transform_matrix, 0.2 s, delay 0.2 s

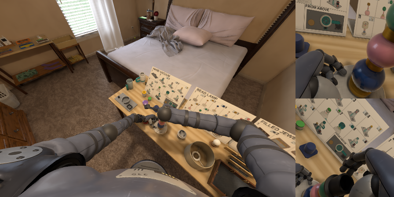R 467 -42 248, 0 -1 -100, 97 -25 1, 46, tips 15 16 124, 24 77 125, 6 77 125, -10 41 66, -21 39 59. L 481 -12 39, -33 -71 -63, -91 42 -1, 33, tips 17 -13 124, 16 -79 125, 6 -43 73, -10 -41 65, -21 -40 58. Base. Camera 123 13 857, 60 10 -79, 16 -99 0
right matrix: 0.250 0.968 0.004 0.467 0.968 -0.250 -0.006 -0.042 -0.005 0.005 -1.000 0.248; gripper: 0.046; thumb: 0.015 0.016 0.124; index: 0.024 0.077 0.125; middle: 0.006 0.077 0.125; ring: -0.010 0.041 0.066; little: -0.021 0.039 0.059
left matrix: -0.267 -0.907 -0.326 0.481 -0.565 0.421 -0.709 -0.012 0.781 -0.005 -0.625 0.039; gripper: 0.033; thumb: 0.017 -0.013 0.124; index: 0.016 -0.079 0.125; middle: 0.006 -0.043 0.073; ring: -0.010 -0.041 0.065; little: -0.021 -0.040 0.058
base: 0.000 0.000 0.000

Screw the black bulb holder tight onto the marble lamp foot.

right matrix: -0.578 0.816 -0.001 0.466 0.816 0.578 0.000 -0.043 0.000 -0.001 -1.000 0.248; ring: -0.010 0.040 0.066; little: -0.022 0.040 0.059
left matrix: -0.264 -0.908 -0.326 0.480 -0.571 0.419 -0.705 -0.011 0.777 0.000 -0.629 0.036; gripper: 0.038; thumb: 0.015 -0.010 0.124; index: 0.015 -0.083 0.125; middle: 0.006 -0.043 0.072
